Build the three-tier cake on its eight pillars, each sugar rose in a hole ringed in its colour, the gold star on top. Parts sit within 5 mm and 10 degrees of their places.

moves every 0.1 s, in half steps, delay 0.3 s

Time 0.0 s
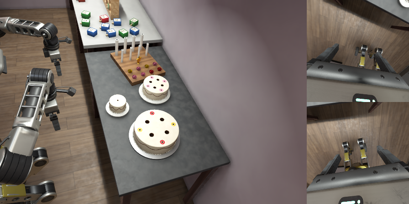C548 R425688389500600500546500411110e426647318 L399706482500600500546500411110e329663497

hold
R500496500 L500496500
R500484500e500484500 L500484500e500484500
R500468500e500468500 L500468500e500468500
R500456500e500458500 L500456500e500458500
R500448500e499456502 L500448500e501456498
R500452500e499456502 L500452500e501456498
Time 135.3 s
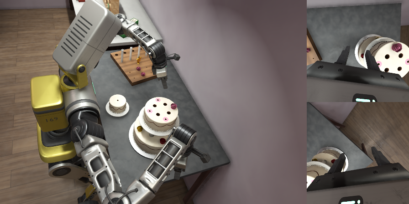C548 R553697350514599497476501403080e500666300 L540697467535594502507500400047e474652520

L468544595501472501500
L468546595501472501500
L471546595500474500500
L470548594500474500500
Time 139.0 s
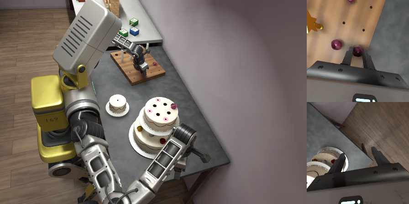C548 R553697350514599497476500403080e500666300 L517745540527594521562500421029e434674542

L507414470500504500500
L512414448500508500500
L515420428501512501500
L516428415501514501500e537466491
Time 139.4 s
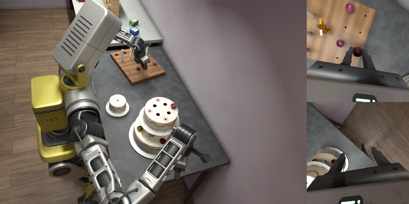C548 R553697350514599497476500403080e500666300 L517731537528594520561499420029e432670542

L519436406500518500500
L522444401500522500500
L522448398500524500500
L523452397500526500500
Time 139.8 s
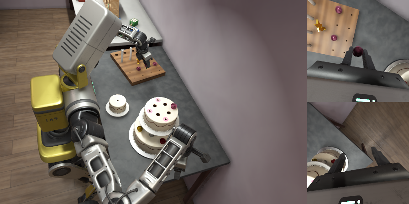C548 R553698350514599497476500403080e500666300 L520715520529594518552500415029e439663541

L522456395499528501500e558468473
L523460394499530501500e559466468
L522462392499530499500e560466461
L523464391499530499500
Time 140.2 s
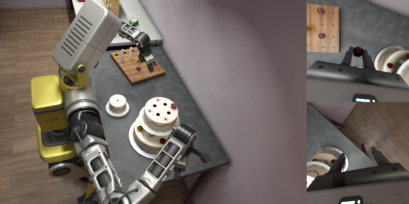C548 R553697350514599497476500403080e500666300 L525705498532594512535500406029e451657536

L522466392500530500500
L523468391500530500500
L522470389500530500500
L522472389499530499500
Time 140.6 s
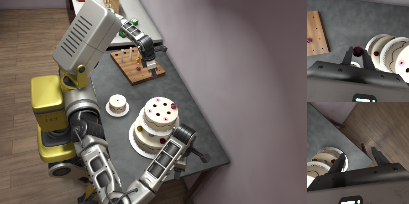C548 R553697350514599497476500403080e500666300 L530697475534594505513500401029e465651527

L522474389499528499500
L523478388500524500500
L523480388500522500500e549482419
L522482387499520499500e543482413
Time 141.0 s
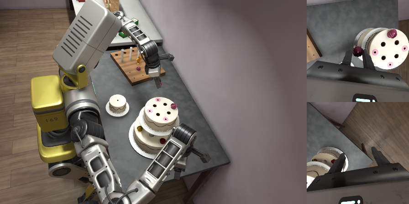C548 R553697350514599497476500403080e500666300 L534691451534594497492500400029e478647513

L522486389499518499500
L520496391500514500500
L519508398500510500500
L515522425
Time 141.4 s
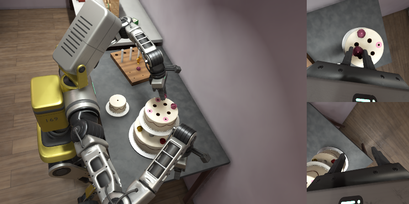C548 R553697350514599497476500403080e500666300 L539687427533594492477500403029e487643495

L509530456499502499500
L505522483
L503508494
hold
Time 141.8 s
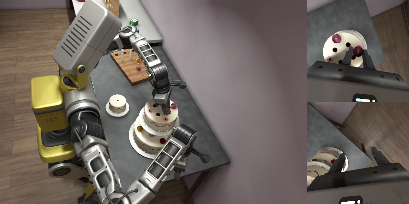C548 R553697350514599497476500403080e500666300 L542691410533594491472501404029e492645480

hold
L499506501
L500512503
L500520503
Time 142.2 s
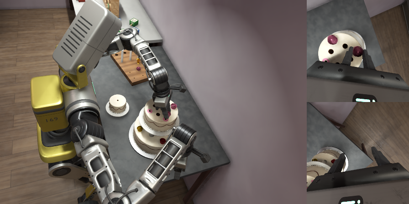C548 R553697350514599497476500403080e500666300 L543692410533594491472500404029e493646479

L499526501
L500530500
L500530500
L500522500
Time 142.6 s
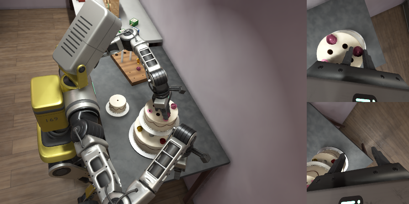C548 R553697350514599497476500403080e500666300 L542696410533594491472500404029e493648480

hold
hold
hold
L500502500500500500513
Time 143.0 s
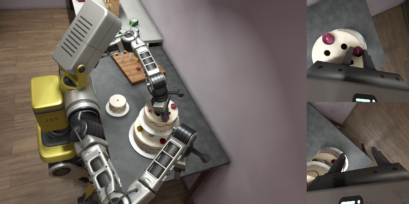C548 R553697350514599497476500403080e500666300 L542700410533594491472500404029e494649481

hold
hold
hold
L500486500
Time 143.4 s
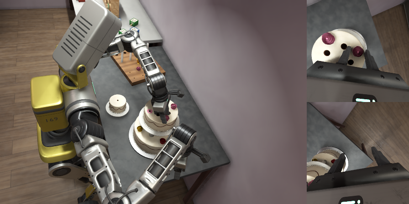C548 R553698350514599497476500403080e500666300 L542700410533594491472500404042e494649481

L500466500
L499450504
L496448513
L493458538500498500500
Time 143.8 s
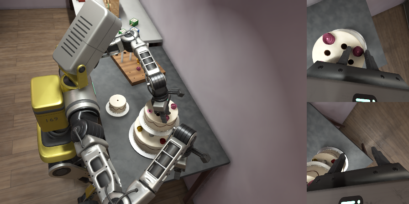C548 R553697350514599497476500403080e500666300 L542697410533594491472500404042e493648481

L485478569500496500500
L478496594500492500505
L475510602500488500500
L476520605500484503500
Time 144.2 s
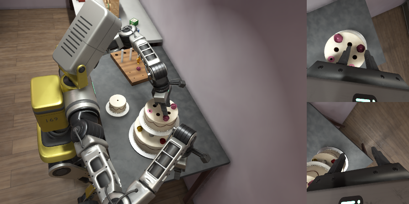C548 R553698350514599497476501403080e500666300 L541689418534594491474500404042e490644487

L474526606500482503500e456508585
L474528606501480501500
L476528605500476500500
L476532605500474500500
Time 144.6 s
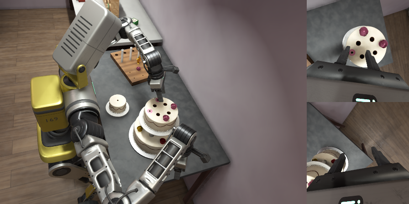C548 R553697350514599497476501403080e500666300 L535692440534594494484500401047e482646507

L477534606501472501500
L476534605501472501500
L477534603500470500500
L477534603500468500500e435520549
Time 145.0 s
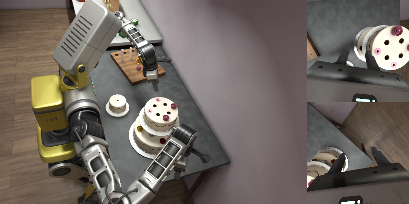C548 R553697350514599497476500403080e500666300 L530698463534594501503500400047e471650522

L474536603501468501500
L475538602501468501500
L475540602500468500500
L475540602500470500500
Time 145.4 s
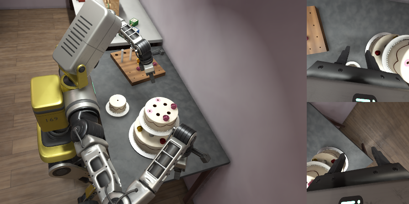C548 R553698350514599497476500403080e500666300 L525706485533594508525500403047e457655533

L475540602500470500500
L475542602501472501500
L474542601501472501500e442520516
L475544599500474500500e446518512
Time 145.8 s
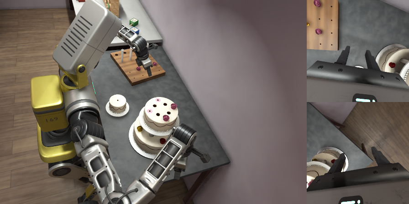C548 R553697350514599497476501403080e500666300 L520715507530594515546499411047e444662539

L477546598501478499500e452522509
L475550596500480500500e458522506
L475552596500482500500e466518503
L478554591503486500500
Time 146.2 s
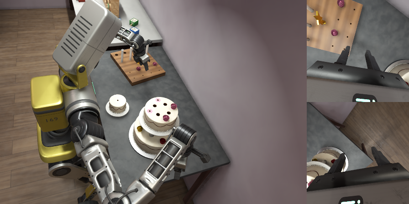C548 R553697350514599497476501403080e500666300 L514724528527594521562500421047e432667542

L480560584503490500500
L482560567500494500500
L489552543500496500500
L496536521
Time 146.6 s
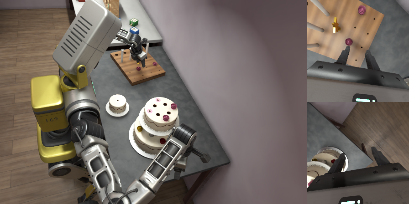C548 R553697350514599497476500403080e500666300 L510736547524594524570500429047e426671543

L499516507
hold
hold
hold
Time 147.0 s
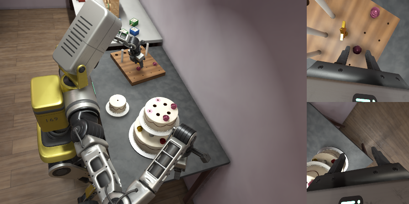C548 R553697350514599497476500403080e500666300 L508744554524594525571500430047e425673543

L501516499
L503532497
L501540499
L500534500
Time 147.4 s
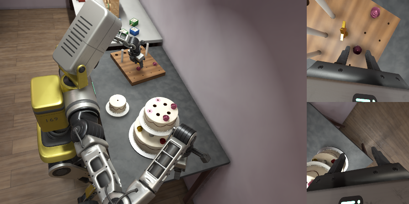C548 R553697350514599497476500403080e500666300 L508745553524594525571500430047e426673543

L500520500
hold
hold
L500500500499500499480
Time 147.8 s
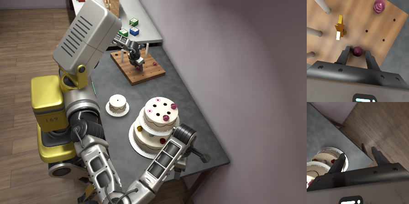C548 R553697350514599497476500403080e500666300 L508752553524594525571500430047e427675543

hold
L500500500500500500500
hold
L500496500
L500478500
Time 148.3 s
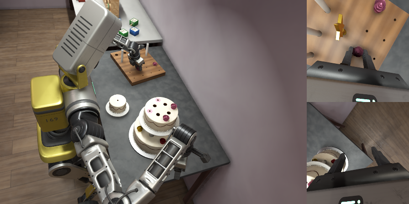C548 R553697350514599497476500403080e500666300 L508752553524594524571500430029e427675543

L500456500
L500442500
L500440497
L504442479
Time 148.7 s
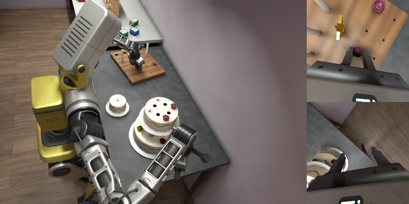C548 R553697350514599497476500403080e500666300 L508747553524594524571500430029e426674543

L510446459500502500500
L516446432500506500500e516478498
L520444416500512500500
L522444406500516500500
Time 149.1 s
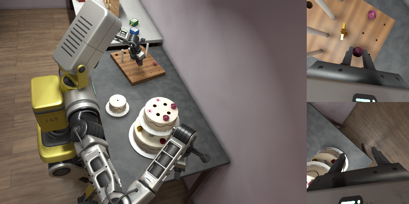C548 R553697350514599497476500403080e500666300 L509735549525594524571500429029e425672543

L520448405499518501500
L522450404499522501500
L525448404500526500500
L523450402500528500500
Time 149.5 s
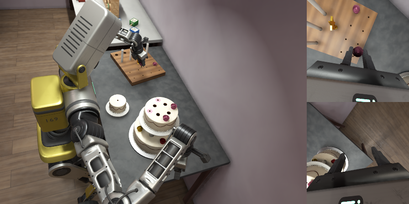C548 R553697350514599497476500403080e500666300 L513725532527594522564500423029e431667542

L522452401500530500500e551468485
L525452401500530500500e555464481
L523454399499532501500
L523454399499532501500
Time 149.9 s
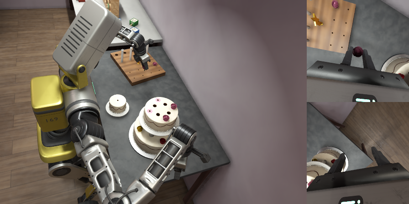C548 R553697350514599497476500403080e500666300 L518714512530594517549500413029e441661540

L523454399500532500500
L523456399499530499500
L523458399499530499500e559466457
L523460399500528500500
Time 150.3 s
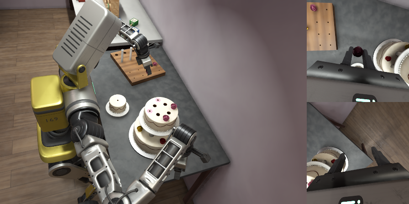C548 R553697350514599497476500403080e500666300 L523704490533594510527500404029e454655534

L522460398500526500500
L523464397499522499500
L523468397499518499500
L522478398499514501500
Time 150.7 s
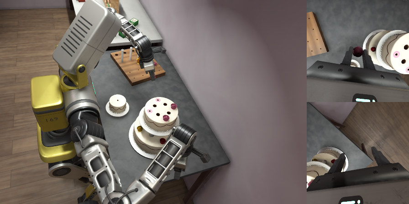C548 R553697350514599497476500403080e500666300 L527695469534594503506501400029e467648524

L520490405500510500500e547482432
L515508431499506499500e533490449
L510522459
L504520484
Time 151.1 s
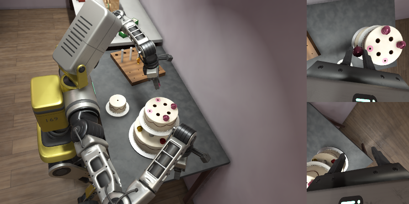C548 R553697350514599497476500403080e500666300 L532689447534594498494500400029e479643509

L501508496
L500500500500502500500
hold
hold
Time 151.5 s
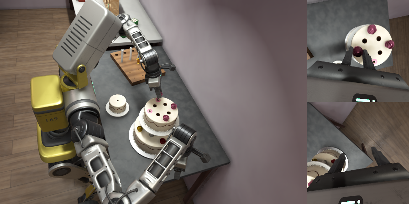C548 R553697350514599497476500403080e500666300 L534692439534594497492500400029e482644505

L499506501
L497514500
L499522501
L500526500
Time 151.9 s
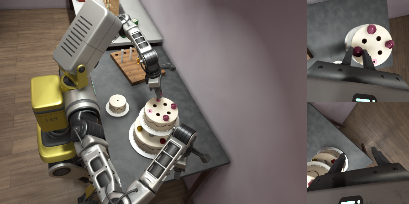C548 R553697350514599497476500403080e500666300 L534692439534594497491500400029e482644505

L500528500
L500530500
L500522500
hold
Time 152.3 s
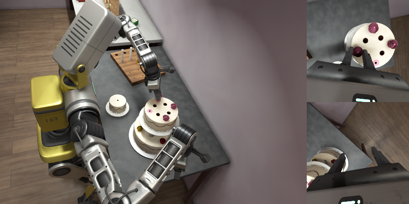C548 R553697350514599497476500403080e500666300 L534697439534594497491500400029e483646506

hold
hold
L500502500500500500513
hold
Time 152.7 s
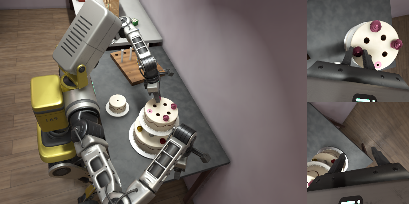C548 R553697350514599497476500403080e500666300 L534700439534594497491500400029e483647506

hold
hold
L500488500
L500466500
L500450506
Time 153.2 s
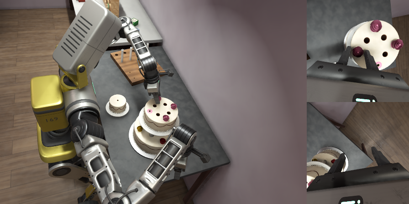C548 R553697350514599497476500403080e500666300 L534700439534594497491500400042e483648506

L500446514
L500458537501498501500
L502478566500496500500
L504498593500492500505
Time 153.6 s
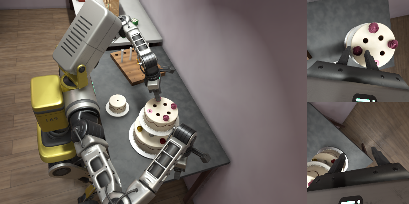C548 R553697350514599497476500403080e500666300 L534693440534594497491500400042e482644506

L504514605500490500500
L502524606500488500500e451520558
L502528606500484500500
L501530607501480501500
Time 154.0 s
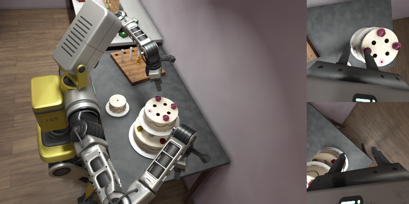C548 R553697350514599497476500403080e500666300 L534690458534594498496500400047e474646517

L502534606501478501500
L502536606500478500500
L502536606500476500500
L502538606500474500500
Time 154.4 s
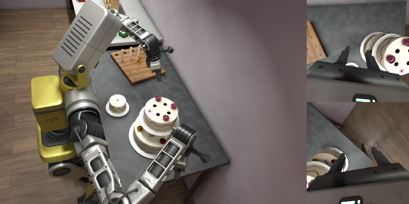C548 R553697350514599497476501403080e500666300 L534695478534594502508500400047e464652528

L502538603500474500500
L502540603503474500500e468516519
L502540603503474500500
L501542602500474500500
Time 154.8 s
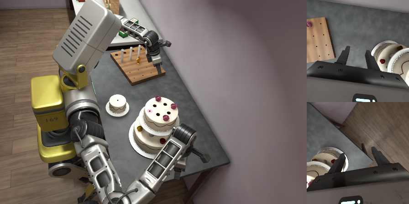C548 R553697350514599497476501403080e500666300 L535703500533594508525499403047e455658535

L501544602500474500500
L502544600500476500500
L502546600500476500500
L501548599501478499500
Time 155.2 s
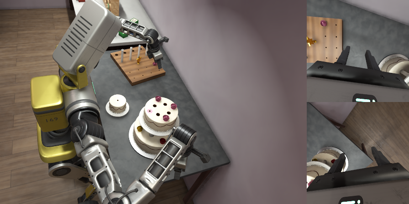C548 R553697350514599497476500403080e500666300 L535712522531594514543500410047e450662538

L501550599501480499500
L502552598500482500500
L502554595500484500500
L502558589501488499500
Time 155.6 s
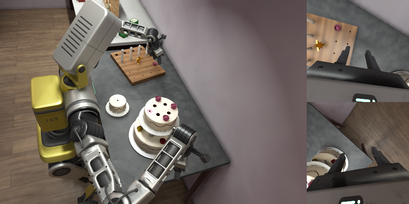C548 R553697350514599497476500403080e500666300 L536722544528594520558500418047e449667539

L502562581501492499500
L502562564500494500500
L502554541
L502536518
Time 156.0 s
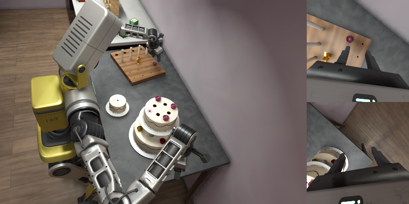C548 R553697350514599497476500403080e500666300 L536734564526594522566500425047e452673537

L501516504
hold
hold
hold
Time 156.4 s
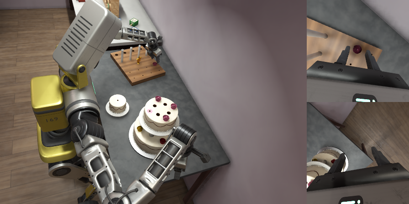C548 R553697350514599497476500403080e500666300 L536744571525594522568500426047e455678536

L501514501
L503530500
L503538500
L503534500
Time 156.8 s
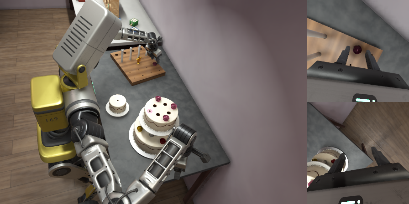C548 R553697350514599497476500403080e500666300 L536744571525594523568500426047e456678536

L501520499
hold
hold
hold
